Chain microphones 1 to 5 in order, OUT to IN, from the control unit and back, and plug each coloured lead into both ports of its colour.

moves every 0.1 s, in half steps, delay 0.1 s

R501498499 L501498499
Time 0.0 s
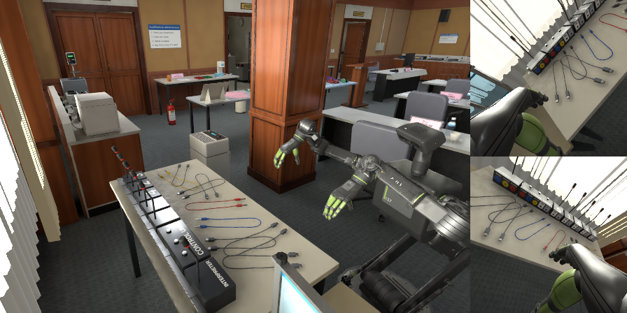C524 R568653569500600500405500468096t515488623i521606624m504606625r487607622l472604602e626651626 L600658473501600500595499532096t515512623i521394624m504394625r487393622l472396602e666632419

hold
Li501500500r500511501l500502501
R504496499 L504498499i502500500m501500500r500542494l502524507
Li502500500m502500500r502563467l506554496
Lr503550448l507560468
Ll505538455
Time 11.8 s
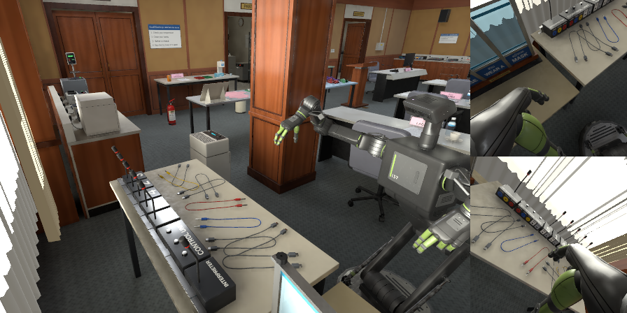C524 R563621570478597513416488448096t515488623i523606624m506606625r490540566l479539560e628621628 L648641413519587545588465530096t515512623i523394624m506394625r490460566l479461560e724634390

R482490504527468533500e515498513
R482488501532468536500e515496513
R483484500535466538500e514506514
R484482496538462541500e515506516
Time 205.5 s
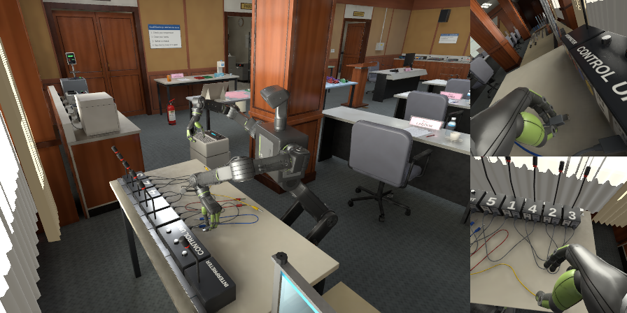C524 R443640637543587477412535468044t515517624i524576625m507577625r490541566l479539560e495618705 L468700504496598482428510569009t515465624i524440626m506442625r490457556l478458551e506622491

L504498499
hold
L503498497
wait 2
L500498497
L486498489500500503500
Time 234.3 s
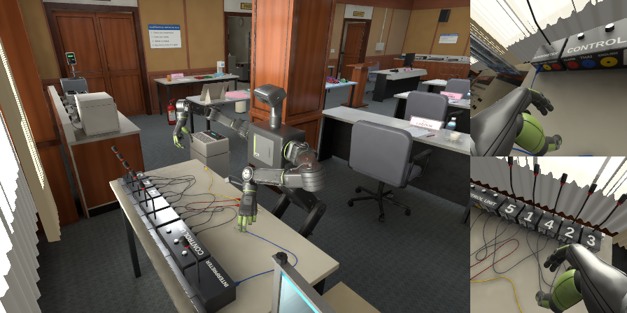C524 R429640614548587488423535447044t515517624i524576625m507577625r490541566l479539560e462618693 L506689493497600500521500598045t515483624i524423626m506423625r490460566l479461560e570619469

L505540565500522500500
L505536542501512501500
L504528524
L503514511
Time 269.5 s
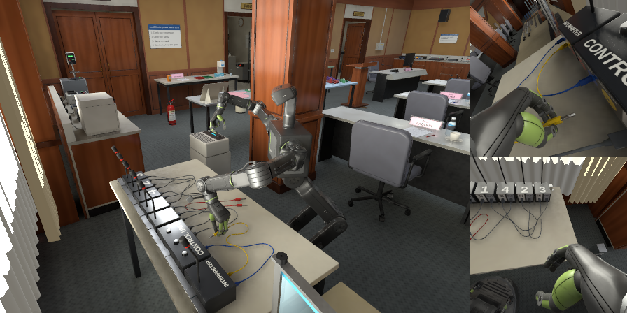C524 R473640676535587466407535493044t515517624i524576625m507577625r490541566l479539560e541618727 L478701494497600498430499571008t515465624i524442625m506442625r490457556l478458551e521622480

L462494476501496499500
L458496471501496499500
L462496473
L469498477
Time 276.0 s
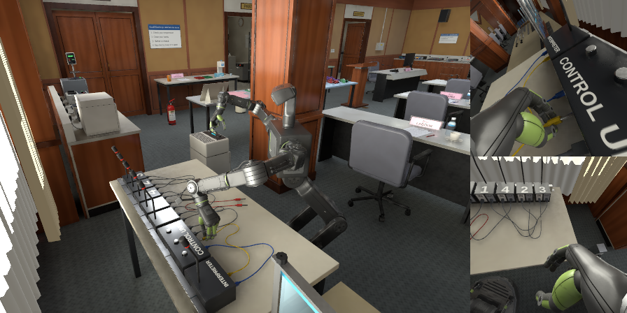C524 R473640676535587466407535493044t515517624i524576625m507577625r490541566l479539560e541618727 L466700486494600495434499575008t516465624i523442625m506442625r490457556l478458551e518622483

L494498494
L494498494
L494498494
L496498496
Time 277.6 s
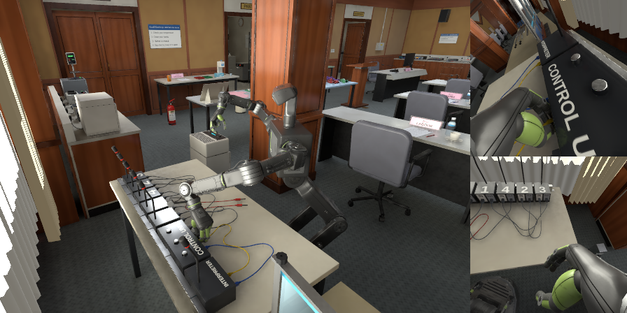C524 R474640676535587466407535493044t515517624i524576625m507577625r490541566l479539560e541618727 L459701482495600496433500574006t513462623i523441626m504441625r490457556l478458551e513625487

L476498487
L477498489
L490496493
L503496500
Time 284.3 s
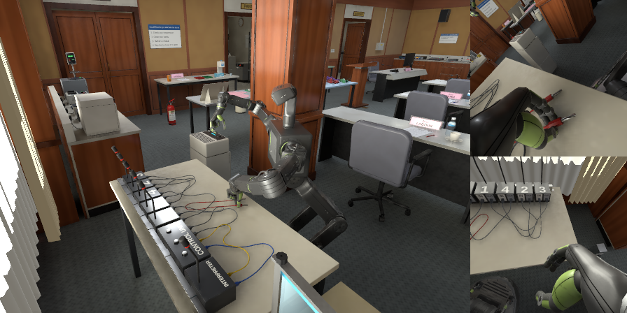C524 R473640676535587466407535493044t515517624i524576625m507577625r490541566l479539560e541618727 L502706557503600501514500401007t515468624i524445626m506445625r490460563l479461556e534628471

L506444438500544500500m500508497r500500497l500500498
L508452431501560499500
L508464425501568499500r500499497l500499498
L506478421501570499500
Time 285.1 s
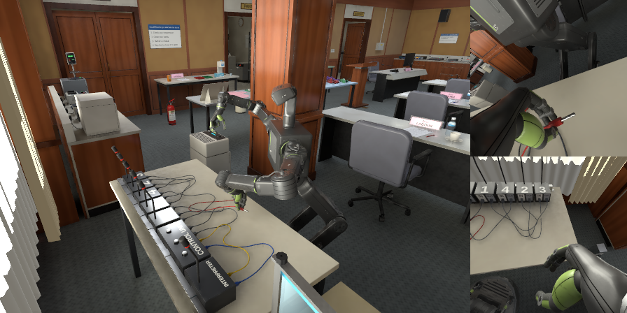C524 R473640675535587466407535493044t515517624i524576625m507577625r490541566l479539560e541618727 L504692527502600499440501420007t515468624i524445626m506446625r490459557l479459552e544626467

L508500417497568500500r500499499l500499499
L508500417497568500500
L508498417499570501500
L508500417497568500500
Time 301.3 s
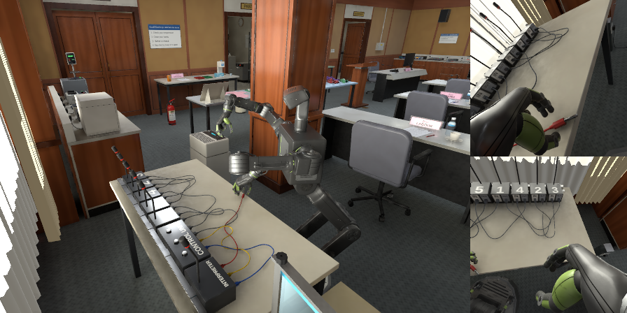C524 R485640657535587466407535493044t515517624i524576625m507577625r490541566l479539560e553618709 L510704580501600504599499489035t515478624i524428625m506428625r490459566l478461560e504626511

L503512500t500497500i500504500m500504500
Lt500497500i500504500m500504500
L503500497t500497500i500504500m500504500
Lt500496500i500504500m500504500
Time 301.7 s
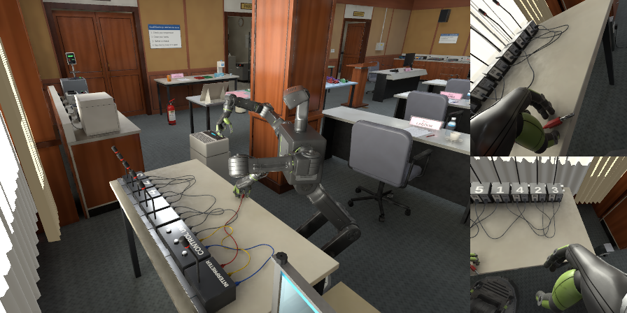C524 R485640657535587466407535493044t515517624i524576625m507577625r490541566l479539560e553618709 L510707581500600504600500490027t515475624i524433625m506433625r490459566l478461560e503629512

Lt500496500i500504500m500504500
Lt500496500i500504500m500504500
Lt500495500i500504500m500504500
Li500504500m500504500
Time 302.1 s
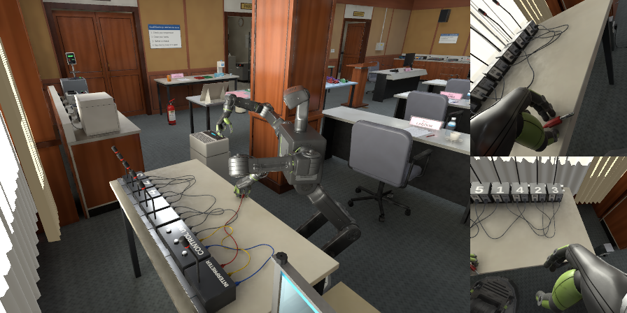C524 R485640657535587466407535493044t515517624i524576625m507577625r490541566l479539560e553618709 L510707581501600504600500490018t515471624i524438625m506439625r490459566l478461560e503629512

Lt500495500i500504500m500504500
Lt500495500i500504500m500504500
Lt500494500i500504500m500504500
Lt500499499i500505500m500499500
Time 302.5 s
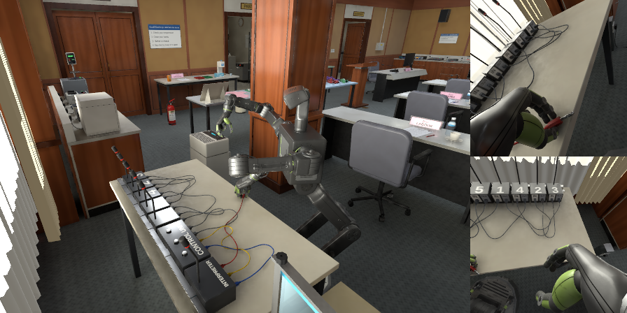C524 R485640657535587466407535493044t515517624i524576625m507577625r490541566l479539560e553618709 L510707581501600504600500490012t515469625i524442625m506442625r490459566l478461560e503629512

Lt500491497i499502499m500502498r500500499l501500499
L500498497t501485495i498504498m500505497r500500497l501500497
L496476487t502480493i498506496m500508496
L487452476500496500500t502482494i498508496r500500497l501500497
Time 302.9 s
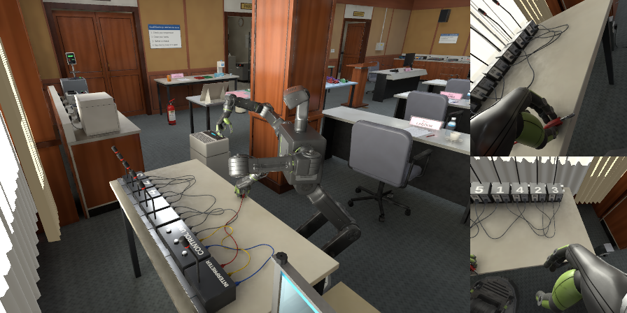C524 R485640657535587466407535493044t515517624i524576625m507577625r490541566l479539560e553618709 L510707580501600504600500490009t515467624i524443625m506443625r491459564l479461558e504627510

L476440464500474500500t501488497i499506498m500506498r499500497l501500497
L466438455500450500500
L461452449500436500500m499507497r500500497l500500498
L459468445499432501500t501485495i498507497m499508496l500500498
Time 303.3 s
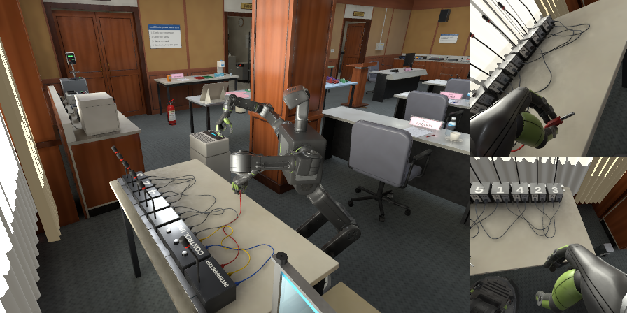C524 R485640657535587466407535493044t515517624i524576625m507577625r490541566l479539560e553618709 L505696573500600504600500509009t515466624i524443625m507442625r490460561l479461555e505621505

L459482439499430501500t502484494i498508497r500499497l500499498e504494490
L462492433500430500500t502483494m500508496l500499498e507476490
L469496426500430500500r500499498e510462490
R503496497 L474496419499430501500t501485495m500507497l500499499e511468480
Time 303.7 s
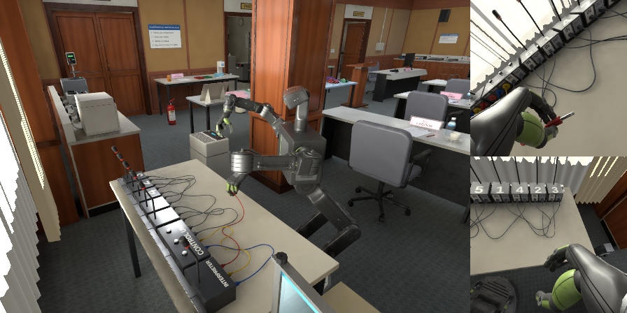C524 R485641657535587466407535493044t515517624i524576625m507577625r490541566l479539560e553618709 L496692561498600504582499558008t515466624i523443625m506443625r490459558l479460553e507618502

L482498411499430501500t502483495m499508497r500499499e513486468
L489498404500430500500t501486496i499507498m499507497r499499499l500499499e519480459
L496498394500432500500t501489496i499506498m500506497r499499499l500499499e526482446
L504498384500432500500t501488496r499499499e534494432
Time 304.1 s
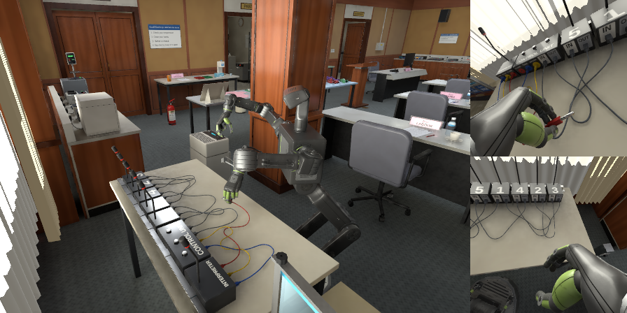C524 R485640657535587466407535493044t515517624i524576625m507577625r490541566l479539560e553618709 L491691539496600502535500594008t515466624i524443625m506443625r490458557l478459551e512612491

L512498378500432500500r500499499
L516500374500432500500
L518504373499434501500
L516508371500436500500
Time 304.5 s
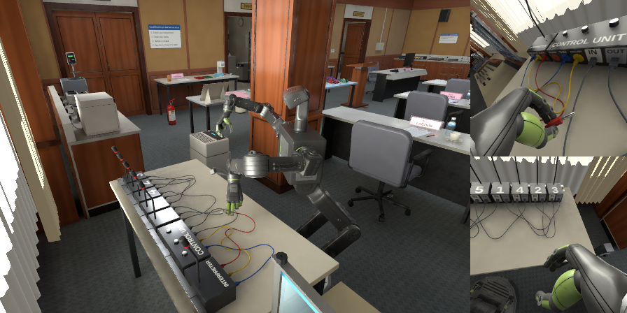C524 R485640657535587466407535493044t515517624i524576625m507577625r490541566l479539560e553618709 L493691515495600500490499599009t515467624i524443625m506443625r490457556l478458551e520613478

L514514374499436499500
L511522377499440499500
L504528393500462500500
L498530412499486501500
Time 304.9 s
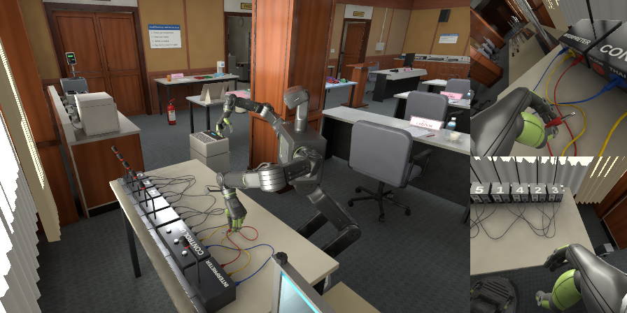C524 R485640657535587466407535493044t515517624i524576625m507577625r490541566l479539560e553618709 L495695488496600498445500583009t515467624i524443625m506443625r490457556l478458551e533617463

L493524436t501485496i499507498m499507497
L493518459t502484495i499508497m499508497
L496508482500500500500t501486495i499507497m499507497
L500500494t501488497i498506498m500506498
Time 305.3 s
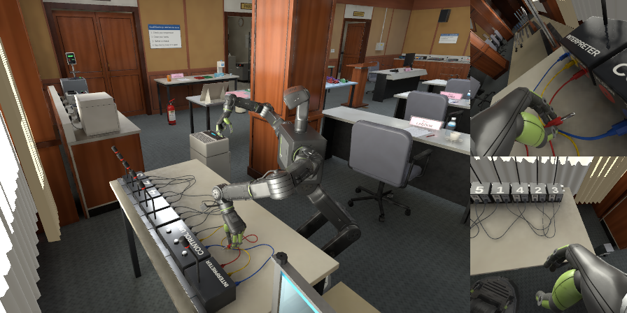C524 R485640657535587466407535493044t515517624i524576625m507577625r490541566l479539560e553618709 L494700473496600498440500580008t515466624i524443625m506443625r490457556l478458551e539621458

hold
L503498500499500501500
Lt501488496
hold
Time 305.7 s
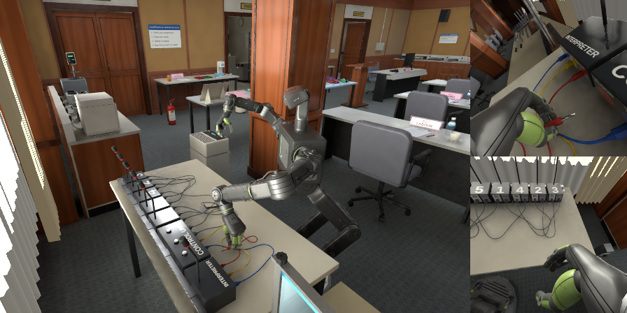C524 R485640657535587466407535493044t515517624i524576625m507577625r490541566l479539560e553618709 L494701472496600497439500579008t515466625i523443625m506443625r490457556l478458551e539621458

hold
hold
hold
L501498501
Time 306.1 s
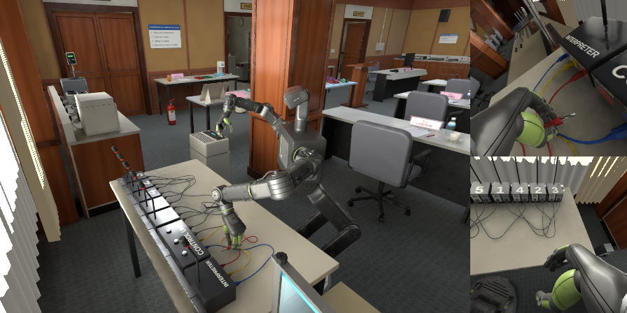C524 R485640657535587466407535493044t515517624i524576625m507577625r490541566l479539560e553618709 L494701472496600497439500579008t515466624i523443625m506443625r490457556l478458551e539621458

hold
hold
hold
L485496490501494499500
L468494481503488497500
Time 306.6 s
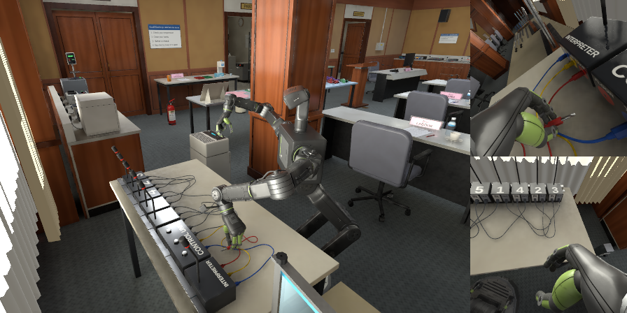C524 R485640657535587466407535493044t515517624i524576625m507577625r490541566l479539560e553618709 L493701472496600497439500579008t515466624i523443625m506443625r490457556l478458551e539621458

L458494474503486497500
L455496471503488497500t501487496i499507497m500507496
L462496473t501485495m500508496
L470496479t501483495i499508497
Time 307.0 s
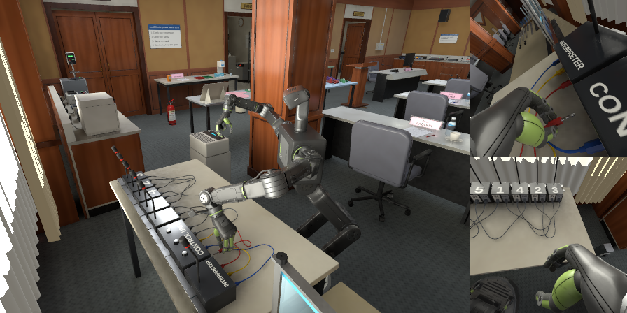C524 R485640657535587466407535493044t515517624i524576625m507577625r490541566l479539560e553618709 L483700466499600499432500573008t515466624i524444625m506443625r490457556l478458551e532622462

L483498486t501486496i499506498m499507497
L492498491t501489496i499505498m499506497
L493498493
L492498494
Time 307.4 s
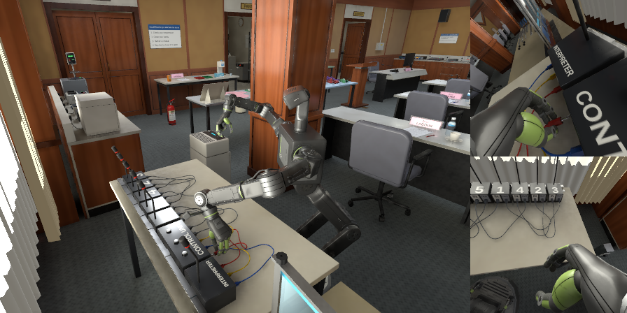C524 R485640657535587466407535493044t515517624i524576625m507577625r490541566l479539560e553618709 L480700464499600499432500573008t515467624i524444625m506443625r490457556l478458551e531623463

L493498496t501488497
L494498494
hold
hold
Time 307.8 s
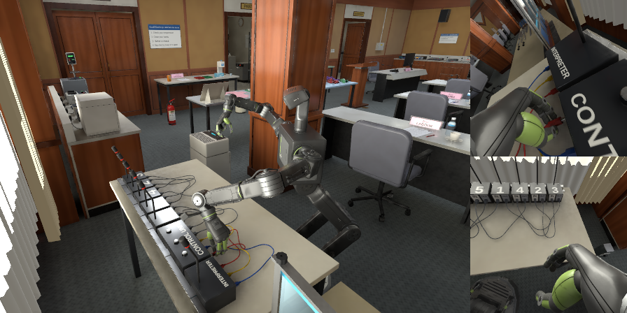C524 R485640657535587466407535493044t515517624i524576625m507577625r490541566l479539560e553618709 L478700463499600499432500573008t515467625i524444625m506444625r490457556l478458551e530623464

L500498500
hold
Lt501485495i498507498m500507497r500500501l500500501
L496500496t503474489i497512495m499512494
L489500491t504465483i496517492m499516491
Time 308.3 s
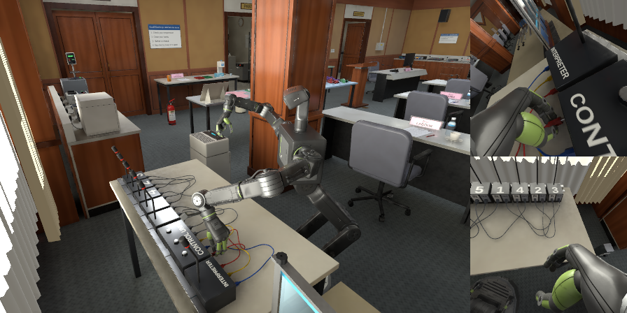C524 R485640657535587466407535493044t515517624i524576625m507577625r490541566l479539560e553618709 L478700463499600499432500573008t515466624i524444625m506444625r490457556l478458551e530623464

L485498490m499517490
L485498490t506462480i497520490m500519489r500500499
L483500489t507459476i497523488m499521487
L480500489t508455472i497525487m497524485l501500499
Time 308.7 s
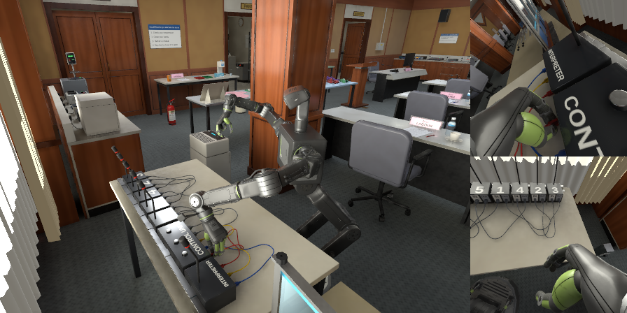C524 R485640657535587466407535493044t515517624i524576625m507577625r490541566l479539560e553618709 L476700461499600499432500573006t514465624i520444625m507443625r490457556l478458551e528624466

L479500487
L479500487
L477500486i495524487
L473500484t508455471i495523488m498523486
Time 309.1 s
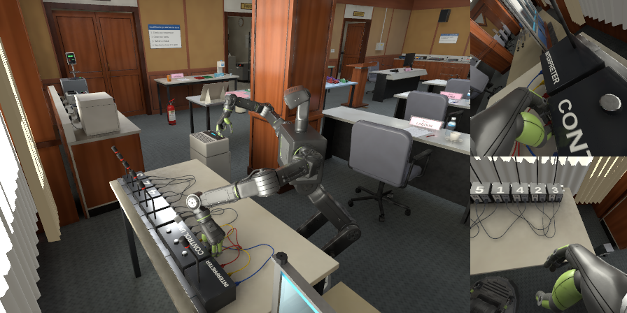C524 R486640657535587466407535493044t515517624i524576625m507577625r490541566l479539560e553618709 L474700460500600500432500573005t514464624i523444625m506443625r490457556l478458551e526625468

L472500486
L476500487
L487500493
L501498499
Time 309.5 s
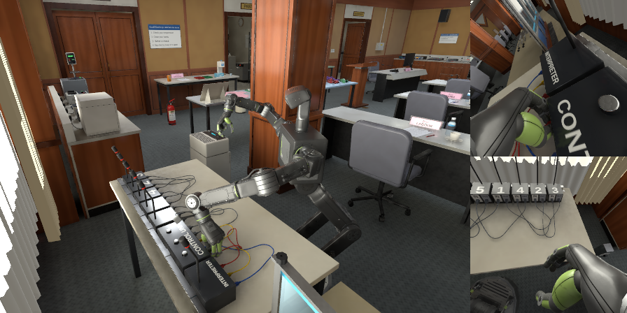C524 R486640657535587466407535493044t515517624i524576625m507577625r490541566l479539560e553618709 L474700460500600500432500573005t514463623i523444625m506443625r490457556l478458551e526625468

L507498501
L507498504
L506498503
hold
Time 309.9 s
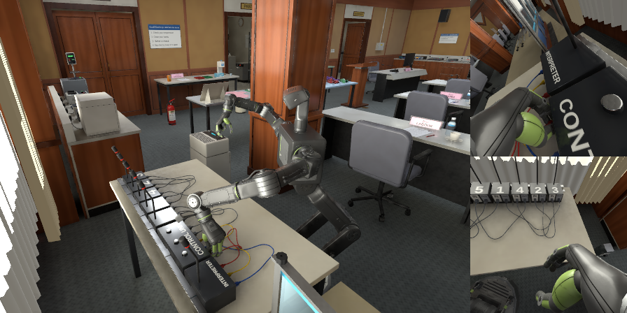C524 R485640657535587466407535493044t515517624i524576625m507577625r490541566l479539560e553618709 L474700460499600499432500573005t515463623i524444625m507444625r490457556l478458551e527624466

hold
L500498500t502475489i497512495m499512494
L499498499t499500500i499500500m500501500
Lt500502500i500498500m500498500
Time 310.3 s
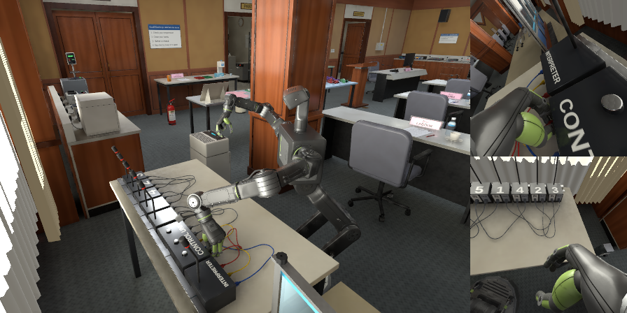C524 R485640657535587466407535493044t515517624i524576625m507577625r490541566l479539560e553618709 L474700460499600499432500573007t515465624i523443625m507443625r490457556l478458551e528624466

L500496500t500503500i501496500m500496500
L507478504t500509500i501490500m500490500r500501502l500501501
L518454513t500518500i500480500m500479499r500503503l500502505
L542434526499500501500t500515500i500485500m500484499r500502506l500501504
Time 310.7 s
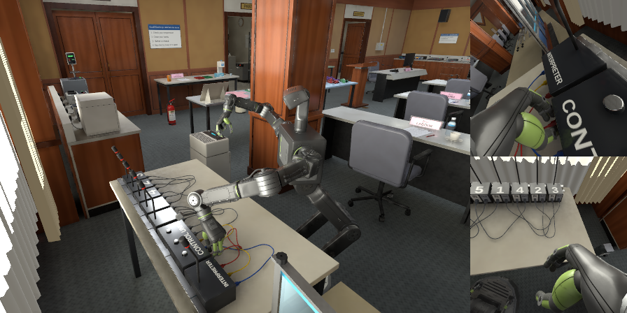C524 R485640657535587466407535493044t515517624i524576625m507577625r490541566l479539560e553618709 L475697461498600499432500573021t515471624i524435625m507435626r490458557l478459551e528623466

L562426540497500503500t500508500i500492500m500492500r500501504l501502504e544458471
L577430550496500504500i500499500l501501504e550460471
L585440554496500504500r500500502l501501504
L573450549497498503500r500500502
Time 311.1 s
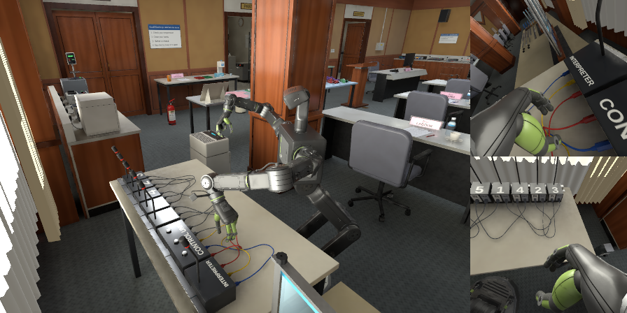C524 R485640657535587466407535493044t515517624i524576625m507577625r490541566l479539560e553618709 L491681471495600496432500574045t515483624i524424625m507423625r490460562l479461558e540614458

L559454540497498503500r500500502
L545464529r500500502e520476494
L530476519r500500502e510474501
L515486510r500500502e501484504
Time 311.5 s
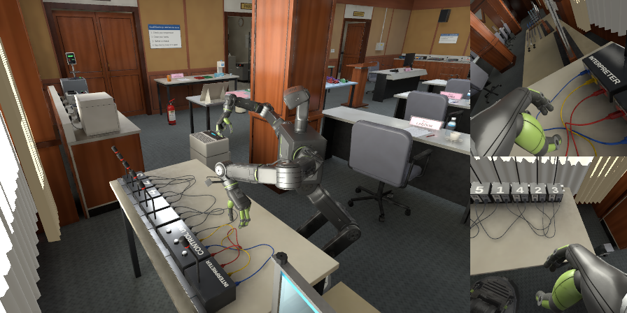C524 R485640657535587466407535493044t515517624i524576625m507577625r490541566l479539560e553618709 L500673478493600494432500573044t515483624i524424625m507423625r490460564l479461559e545611457

Le501494501
hold
hold
hold
